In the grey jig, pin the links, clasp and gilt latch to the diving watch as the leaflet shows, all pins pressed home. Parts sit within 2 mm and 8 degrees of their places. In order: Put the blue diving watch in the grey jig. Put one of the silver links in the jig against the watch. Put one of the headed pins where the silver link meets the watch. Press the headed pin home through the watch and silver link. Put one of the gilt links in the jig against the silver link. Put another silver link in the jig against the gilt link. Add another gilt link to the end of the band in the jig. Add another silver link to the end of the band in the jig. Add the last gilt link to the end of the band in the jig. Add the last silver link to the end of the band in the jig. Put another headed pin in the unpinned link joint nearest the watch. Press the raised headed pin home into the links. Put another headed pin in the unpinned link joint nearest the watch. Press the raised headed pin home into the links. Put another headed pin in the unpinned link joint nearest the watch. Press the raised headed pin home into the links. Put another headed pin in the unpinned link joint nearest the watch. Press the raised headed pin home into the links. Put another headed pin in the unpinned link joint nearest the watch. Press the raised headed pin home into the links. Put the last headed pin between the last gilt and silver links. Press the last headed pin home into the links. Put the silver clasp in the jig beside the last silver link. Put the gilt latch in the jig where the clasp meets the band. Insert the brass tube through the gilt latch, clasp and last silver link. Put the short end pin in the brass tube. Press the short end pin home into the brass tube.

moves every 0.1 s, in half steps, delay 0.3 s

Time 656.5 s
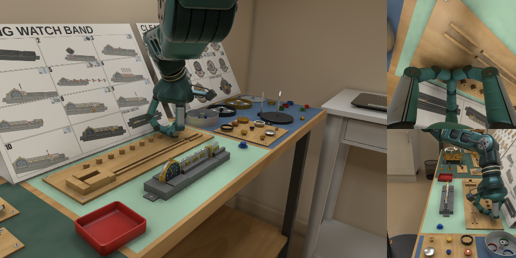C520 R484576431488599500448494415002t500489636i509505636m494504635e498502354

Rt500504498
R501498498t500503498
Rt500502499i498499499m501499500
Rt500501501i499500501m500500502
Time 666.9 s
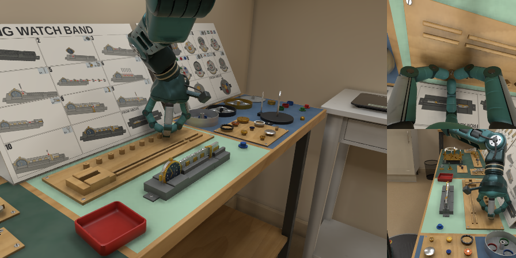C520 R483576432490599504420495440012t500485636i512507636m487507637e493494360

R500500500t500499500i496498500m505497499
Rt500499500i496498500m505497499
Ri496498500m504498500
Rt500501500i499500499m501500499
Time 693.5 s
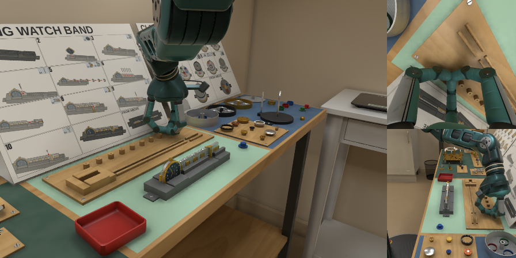C520 R484576431500600500470500405000t500492636i507504636m494503636e497502353

hold
hold
hold
R500500500
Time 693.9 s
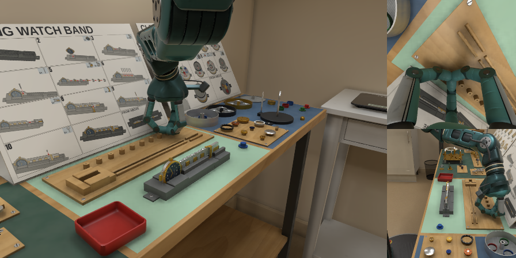C520 R484576431500600500470500405000t500492636i507504636m494503636e497502353

R500498500
hold
hold
R498498499
hold
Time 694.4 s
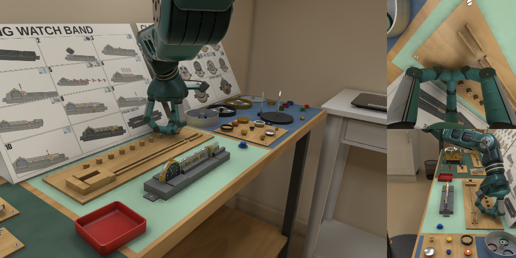C520 R484576431500600500470500405000t500492636i506504636m494504636e497502353

R500498500
hold
hold
hold
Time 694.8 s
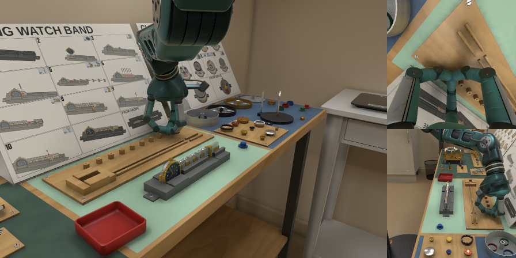C520 R484576431500600500470500405000t500492636i506504636m494503636e497502353

hold
hold
hold
hold
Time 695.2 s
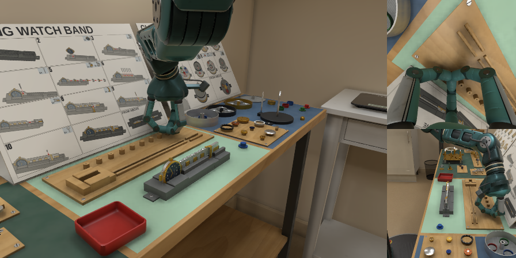C520 R484575431500600500470500405000t500492636i506504636m494504636e497502353

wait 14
R500498500
Rt500503497m503499499
R500498500
R500498500
R500496500m504498497
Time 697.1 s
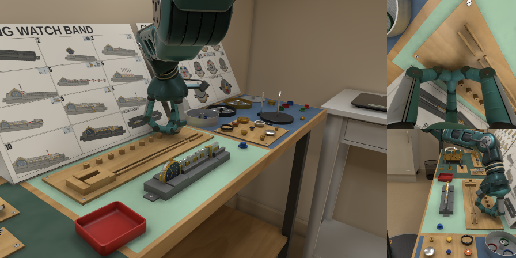C520 R484575431500600500470500405000t500492636i506504636m494504636e497502353

R500496500t500504497
R499496497
R499494497
R500492500
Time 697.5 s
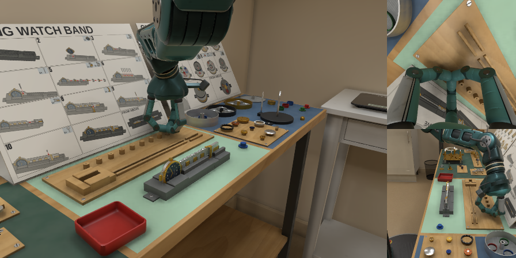C520 R484575432500600500470500405000t500492636i506504636m494503636e497502353

R500492500
R500494500
R500496500
hold
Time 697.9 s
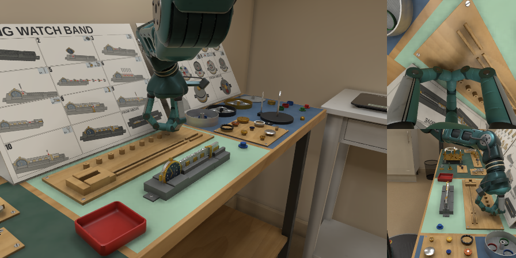C520 R484573431500600500470500405000t500492636i506504636m494503636e497503352

R500498500
hold
hold
R500496500500504500500
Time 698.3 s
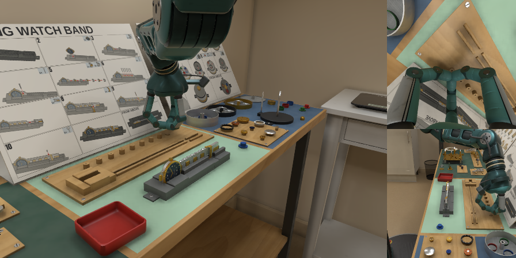C520 R484572431500600500470500405000t500492636i506504636m494503636e497503352

R501492498500510500500
R502486496500514500500
R504484491500516500500
R508480486500516500500
R511480481500518500500
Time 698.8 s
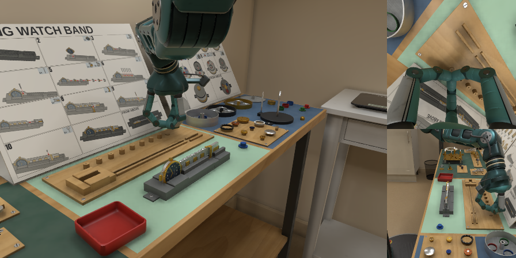C520 R484571431500600500465500406000t500492636i506504636m494503636e497503352

R513480475500520500500
R517482471498520499500
R520484465498522499500
R521486461500524500500
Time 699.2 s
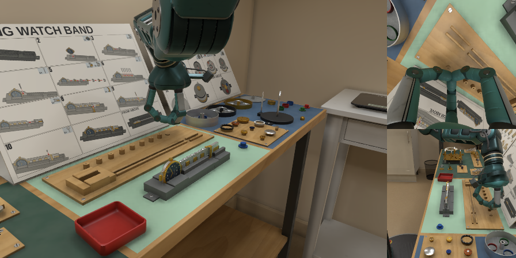C520 R486567428499600501453500412000t500492636i506504636m494503636e498506348

R523486458500524500500
R524488456498522499500
R526490457498524499500
R526492457498524499500
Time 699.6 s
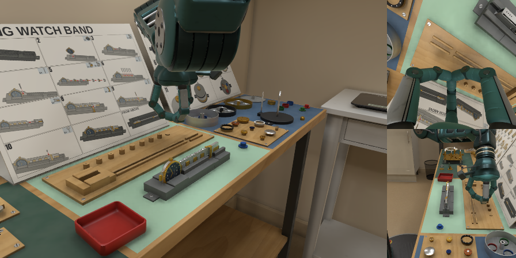C520 R490564421500600501441500419000t500492636i506504636m494503636e499510344

R526494457498524499500
R526496457498524499500
R526498457500524500500
R525498459500522500500
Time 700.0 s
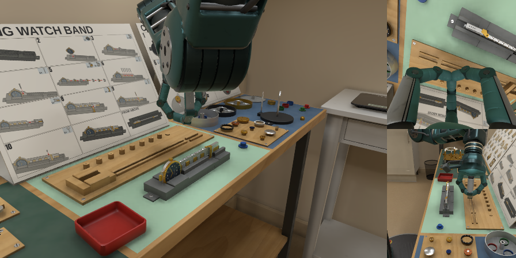C520 R495562412500600500428500431000t500492636i506504636m494503636e501514337

R523500462498522499500
R522502466498522499500
R520506469498520499500
R518508475500518500500
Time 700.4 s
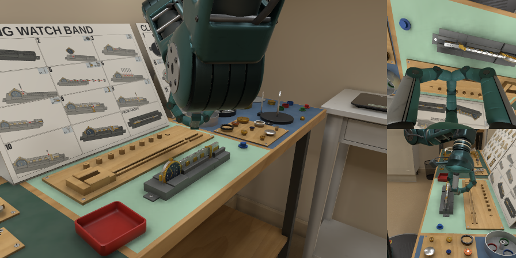C520 R501561402500600501416500446000t500492636i506504636m494503636e504518330

R513512480500512500500
R511512485498506499500
R506510492
R502508496
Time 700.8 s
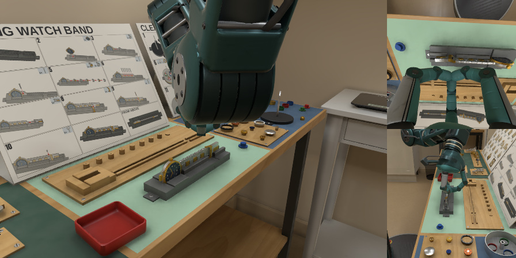C520 R505562396500600500409500458000t500492636i506504636m494503636e506520327

R500504500500500500500
R500502500
hold
hold
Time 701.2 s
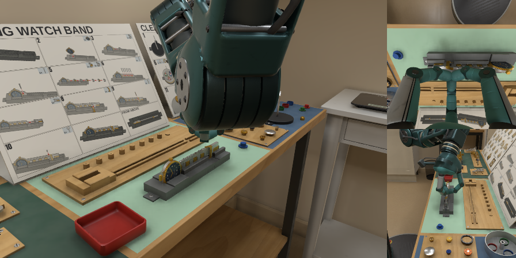C520 R506564394500600500408500460000t500492636i506504636m494503636e506520325

hold
R503502499
R504504495
R504504495
R503504497
R503506499
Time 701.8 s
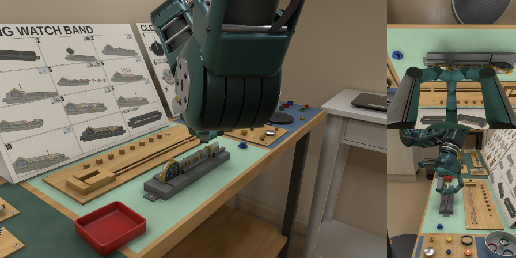C520 R506565394500600500408500460000t500492636i506504636m494503636e507520325

R500506500
R498506499
hold
R500502500
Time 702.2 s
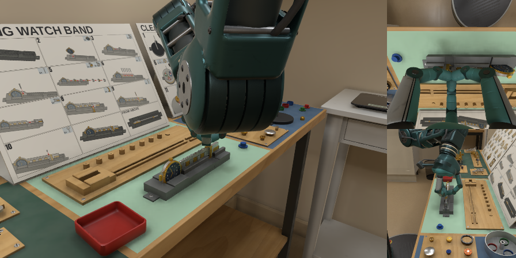C520 R507566393500600500408500460000t500492636i506504636m494503636e507521324

hold
hold
hold
hold
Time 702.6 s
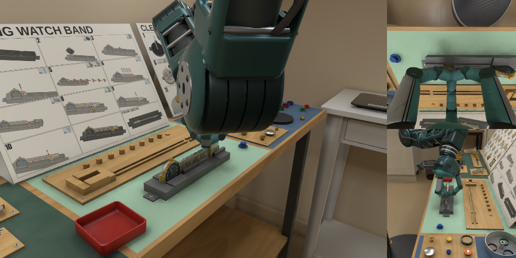C520 R507567393500600500408500460000t500492636i506504636m494503636e507521324

R500502500
hold
hold
Rt500503498m504498497
R500502500
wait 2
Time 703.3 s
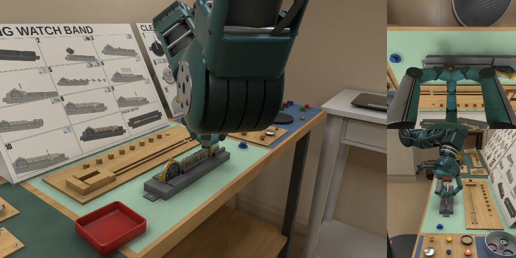C520 R507567394500600500408500460000t500492636i506504636m494503636e507521324

hold
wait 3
R500498500
R500496500
R500494500
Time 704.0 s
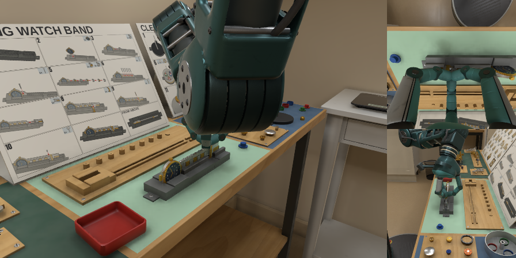C520 R507567394500600500408500460000t500492636i506504636m494503636e507521324

R500494500
R500492500
R500492500
R500494500
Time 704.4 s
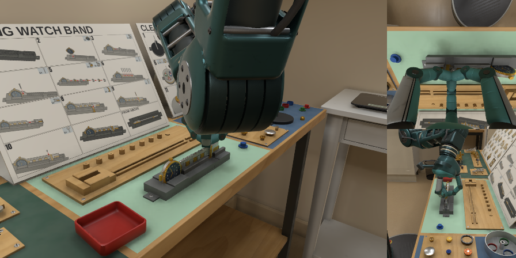C520 R507566393500600500408500460000t500492636i506504636m494503636e507521324

hold
R500498500
hold
hold
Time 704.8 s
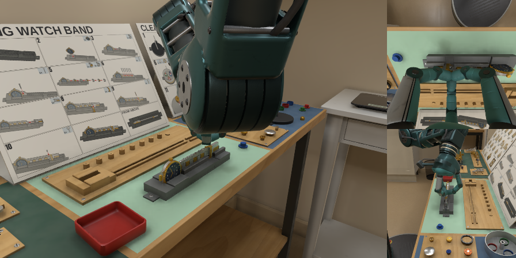C520 R507565393500600500408500460000t500492636i506504636m494503636e507521324

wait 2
R500502500
R500506500
R500506500
R500506500
R500506500
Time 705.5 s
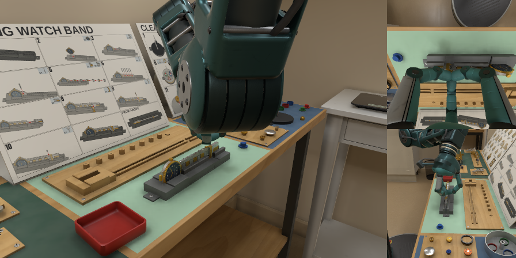C520 R507565394500600500408500460000t500492636i506504636m494503636e507521324

hold
R500502500
hold
hold
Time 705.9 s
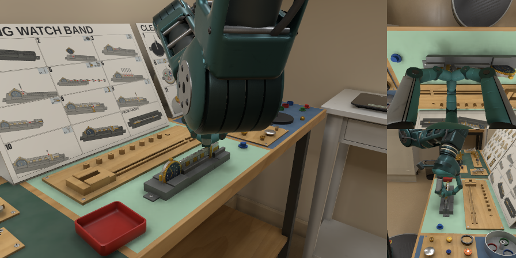C520 R507566394500600500408500460000t500492636i506504636m494503636e507521324

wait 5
R498502499
hold
R501502498
hold
R500502500
